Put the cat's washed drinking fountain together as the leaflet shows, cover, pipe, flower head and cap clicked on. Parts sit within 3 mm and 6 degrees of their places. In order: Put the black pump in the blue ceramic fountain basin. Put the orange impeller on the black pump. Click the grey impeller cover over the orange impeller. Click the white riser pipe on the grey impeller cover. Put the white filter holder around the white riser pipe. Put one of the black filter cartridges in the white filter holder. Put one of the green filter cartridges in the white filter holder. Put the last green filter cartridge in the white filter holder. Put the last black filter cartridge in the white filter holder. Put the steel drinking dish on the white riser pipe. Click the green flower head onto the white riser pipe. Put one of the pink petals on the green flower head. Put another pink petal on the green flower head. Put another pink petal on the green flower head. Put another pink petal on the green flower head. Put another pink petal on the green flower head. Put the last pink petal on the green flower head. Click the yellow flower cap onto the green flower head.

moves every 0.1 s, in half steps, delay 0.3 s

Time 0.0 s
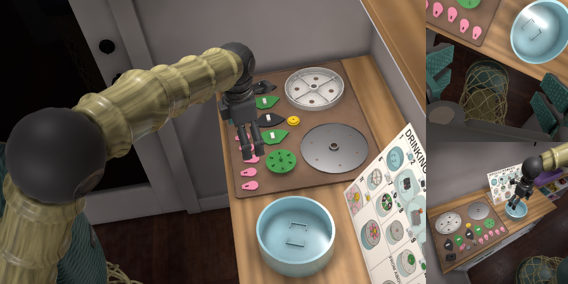C547 R484701436500600500526499404112e436592338

hold
B500500504
B500500514
B500500528
R499500506 B500500542
B500500554
R498500504 B500500563
B500500568
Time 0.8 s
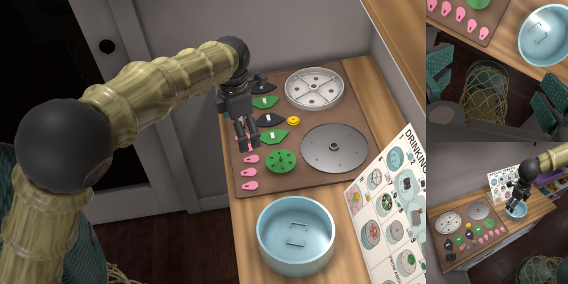C547 R481701444500600500532500405112e438592342

B500500573
B500500574
R498500501 B500500572
B500500567
B500500559
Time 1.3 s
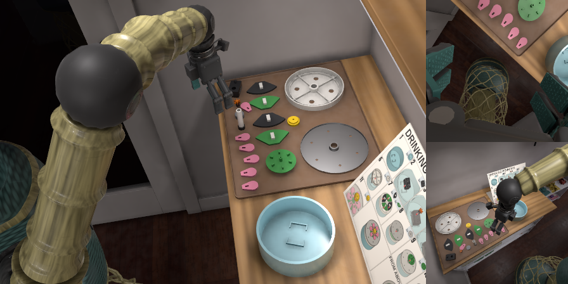C547 R460701479500600500554500416112e444592368

B500500550
B500500537
R502498496 B500500523
B501500508
R502500496 B510500493
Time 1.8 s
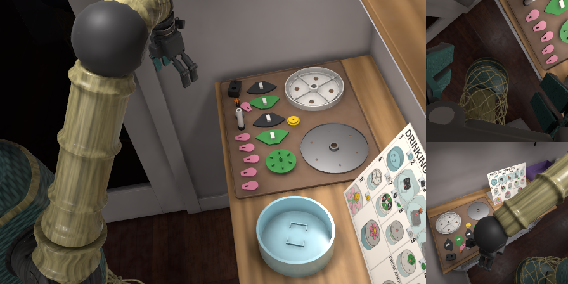C547 R435701505501600499572499430112e443592395

B524500477
R508504504 B536499466
B540499462
B536499468
B522499480
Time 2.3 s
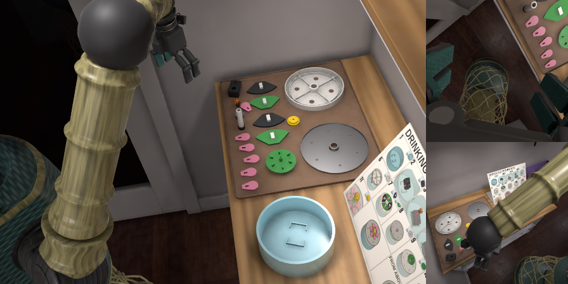C547 R441701507501600500571499429112e446592399

R492496498
hold
hold
hold
hold
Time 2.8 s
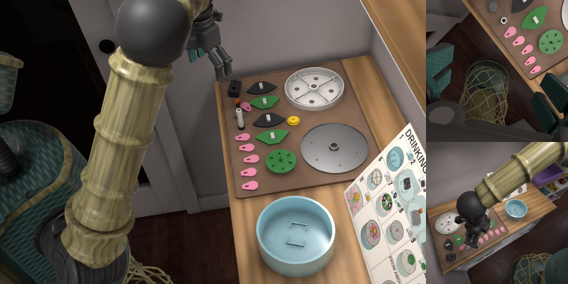C547 R460701507500600500565500424112e458592399

hold
hold
R502500513500498500496 B500500500
R506502532502494499486
R511502560503486498500
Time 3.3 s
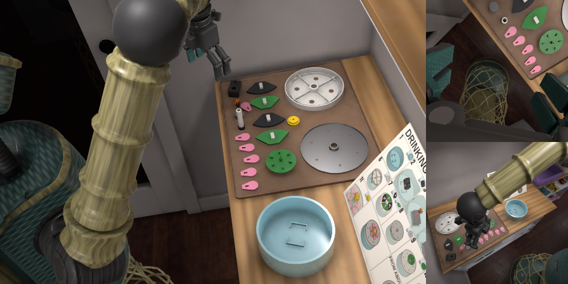C547 R460701507500600500565500424112e458592399

R513500585504476495484
R516500600504468495500
R516500604507464496486e523548571
R517500606509462496500e527552566
R516502604511460495486e521552565
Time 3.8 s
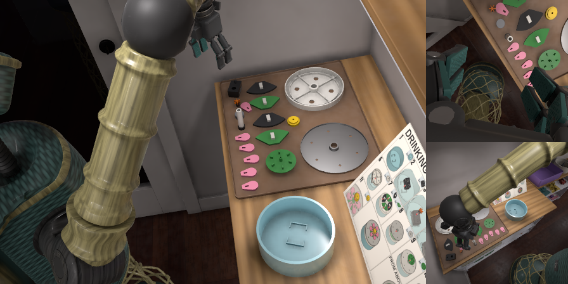C547 R462701522502600502575499434084e459596408

R516504604511460495500e518556567
R515510603509464496490e516560568
R516530590508472497500e514560565
R511554572506482498500e511556557
R507572543505490497500e509546542
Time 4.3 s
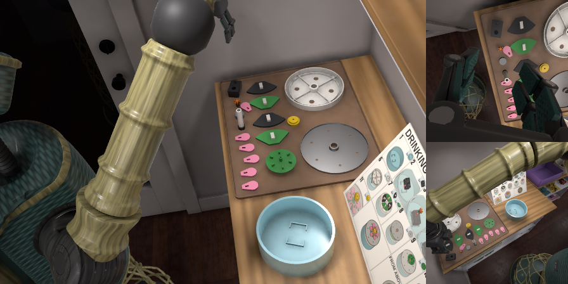C547 R467702551504599510594500465057e465610427

R502582521e509536528
R501586504502500499500
R502586499
R500586500
R498588501
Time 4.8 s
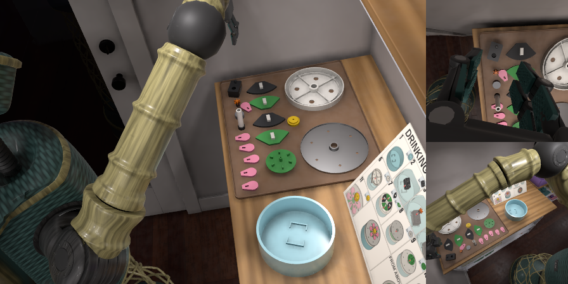C547 R469719564504599513597499476052e468625441

R498586501e512536521
R502588499e515538519
R502584499e509536521
R499580498e506536520
R497560499
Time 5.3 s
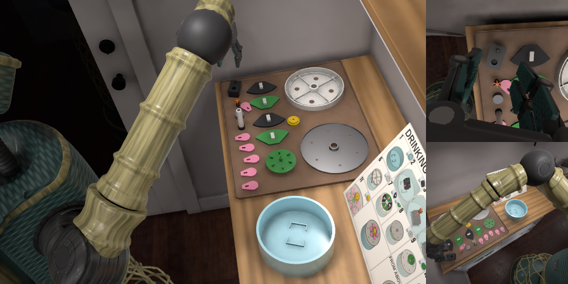C547 R469743564504599513597500476052e470633447

R500540500
R500516500
hold
R500500500
hold
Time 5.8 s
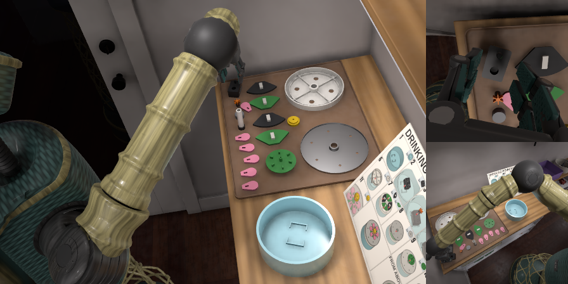C547 R469759564504599513597500476052e472642452

R500502500
R500512500
R500526500
R501542502
R501548502501502502500
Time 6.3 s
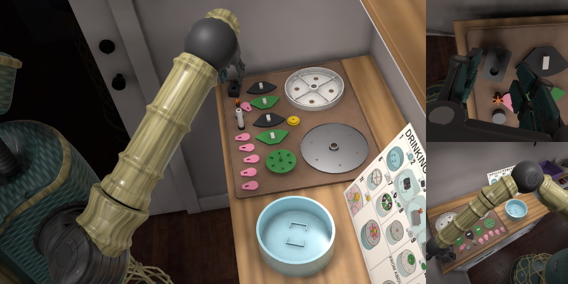C547 R469760564504599513597500476052e472642453

R501542502
R500532500500500500500
R499516498
hold
hold
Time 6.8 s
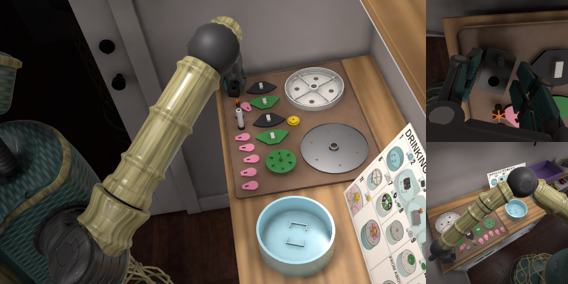C547 R470771565503599514597501475052e472648456

R500500500500500500460
R500500500500500500460
R500500500500500500460
R500500500500500500461
hold
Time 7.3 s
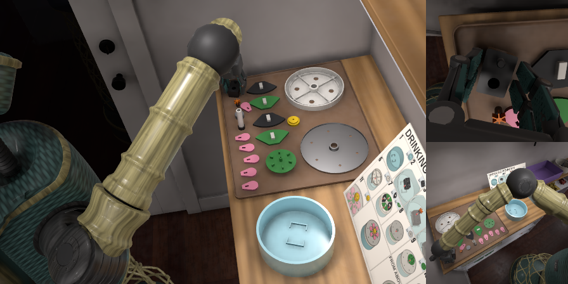C547 R470772564503599513597500476046e472649456

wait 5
R499484498e504494492
R499464498e506484487
R501432497e500464478
R502408492500502500500e499450469
R506404470500508500500
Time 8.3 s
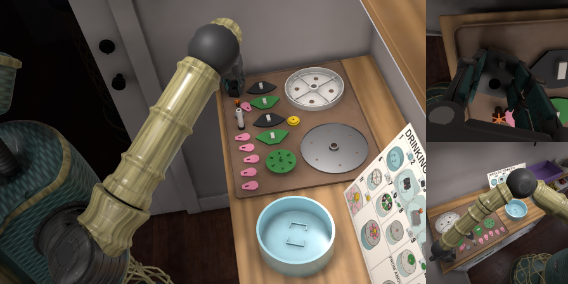C547 R470771564503599513597500476039e472648456

R516418444500518500500
R524448417500532500500
R529476399498546501500e491426439
R529494392498554501500e484430443
R531498391498560501500e473432451
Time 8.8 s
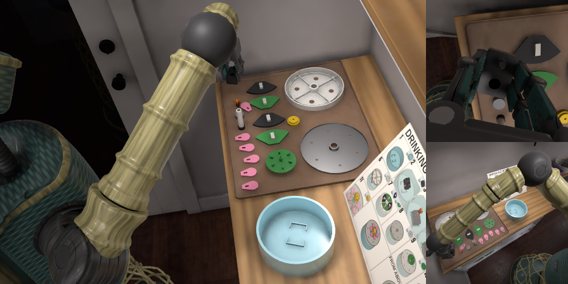C547 R471750558505599514595500469039e472633446

R529500392498564501500e462436458
R530500389497568499500e454438463
R532500388497572499500
R531498391498574501500
R531500391498576501500
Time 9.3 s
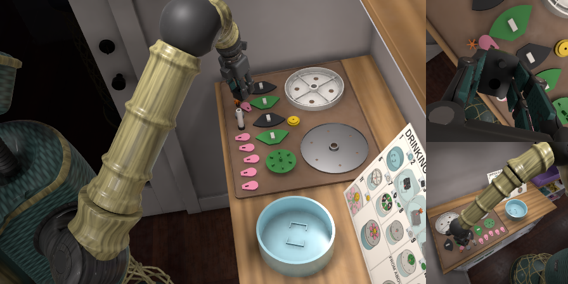C547 R479747530510599511568501427039e466614431

R531500391497578499500e447460485
R531500391499580498500e451466487
R531500391499582498500e453470488
R530500389497582499500e460476490
R530500389497582499500e467480490
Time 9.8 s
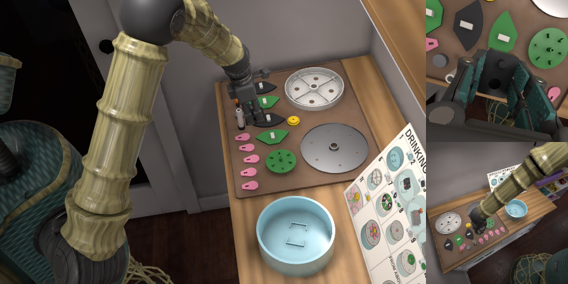C547 R487747500514599502505501400039e452600424

R529498392497578499500
R529500392498578501500
R529498392500576500500
R531500391499572498500
R531500391497570499500e501492483
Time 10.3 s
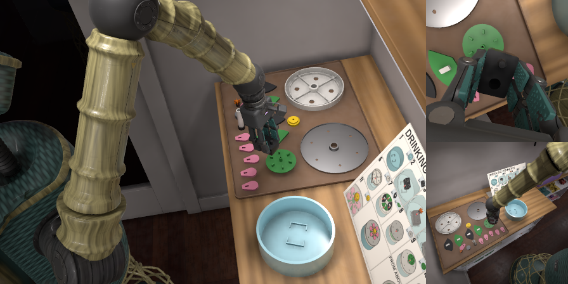C547 R495747470511599491435501424039e443593419

R529500392497566499500e509494477
R529500392498560501500
R529500392498556501500
R527510399497552499500
R525522411499544498500
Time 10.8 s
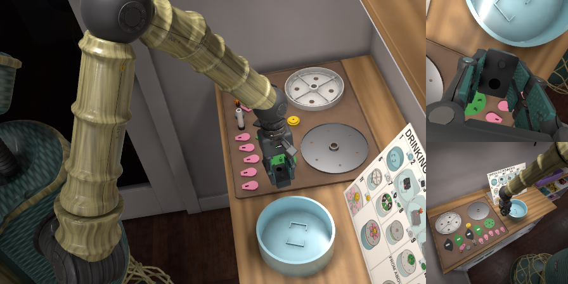C547 R503747440503599486402501482039e443591414

R519536435499528498500
R512548456497512499500e549522501
R506558477e553530511
R502562489e552536516
R499554496e541532519
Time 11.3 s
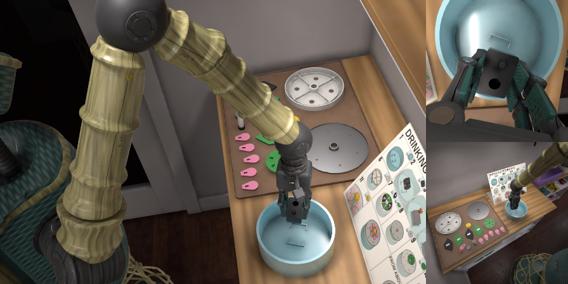C547 R510752415497599486403500525039e451592408

R500540500e530524513
R500520500e514514507
Re504504502
hold
hold
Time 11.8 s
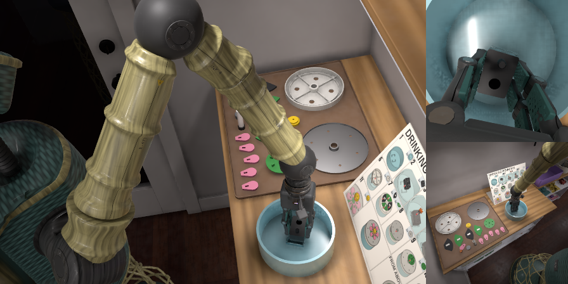C547 R511766412497599485403501526039e463600412

hold
R494502506503502501500
R489506509
R492510506503502501500
R497512502
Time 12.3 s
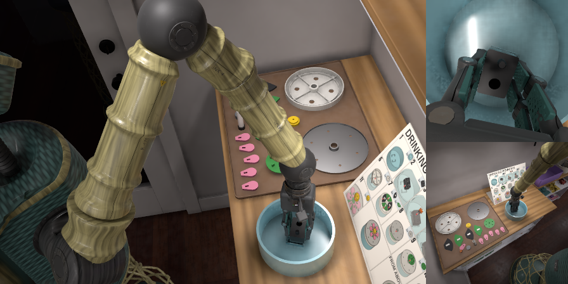C547 R511767411497599485403501526039e463601412

R500512500
R500512500
hold
hold
hold
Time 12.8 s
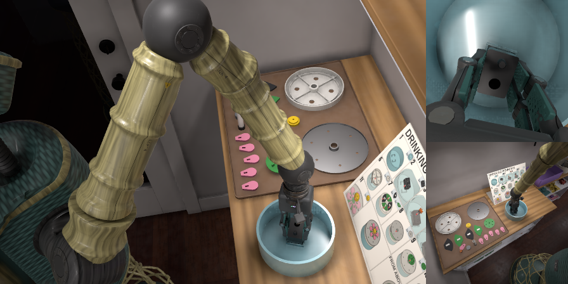C547 R510770413496599487404500527039e466602412

R500500500500500500510
hold
hold
hold
R500492500
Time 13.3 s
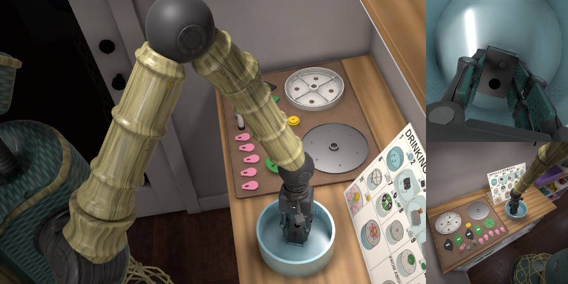C547 R510771413496599487404500527040e466603413

R500478500
R498454504
R496428508
R490418525500494500500
R485428553500482500500
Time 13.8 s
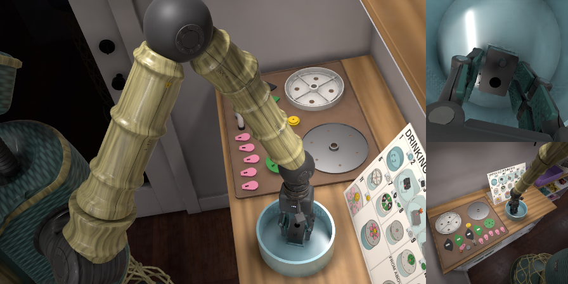C547 R510769413496599487404500527050e465601412

R480450578500472500497e447478506
R476476595503462501500
R473494601503454501500
R473500604503450501500
R473500604504446502497e498506516
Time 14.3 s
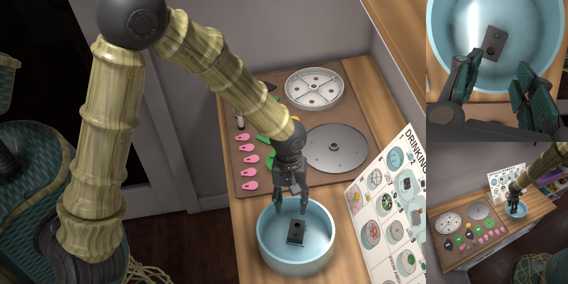C547 R507751423498599487401500516050e448591411

R471500605506442501500e509506506
R472502602506440501500
R472502602504438502500
R473500604505436504497
R473500604505434504500
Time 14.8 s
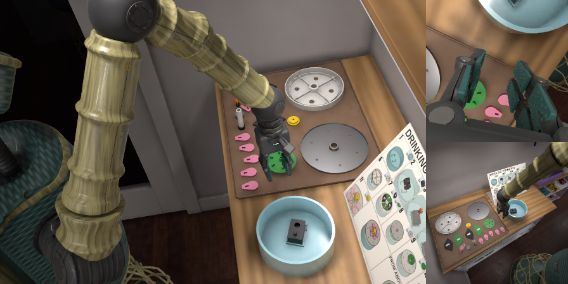C547 R500750451504599489405500468044e444593417

R473502601505432504500e538522506
R473502601505434504500e543526507
R473500604503434505497e544530512
R473500604502434503500e543534517
R472500602502434503500e545540521
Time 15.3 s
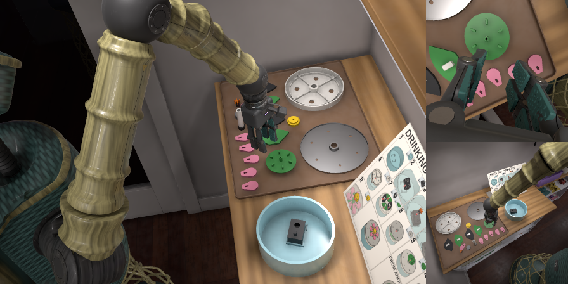C547 R492750479506600495441499419041e449597421

R472500602502438503500e543542525
R472500602502440503500
R472502602501442504500
R472502602501446504496
R472502602502450503500
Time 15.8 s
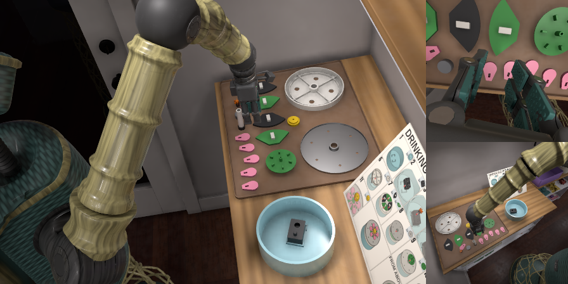C547 R485750508504600499499499400038e460607427

R473504597501456502500e518558548
R476512588501460502500
R481524573501470502500
R486538555501484502500
R490544533
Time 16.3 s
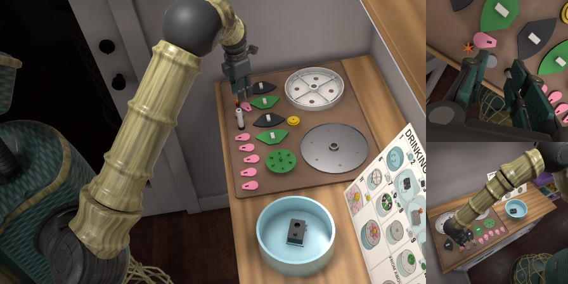C547 R478750535501600500547499411034e467622439

R496540512
R499526503
R502510499
hold
hold
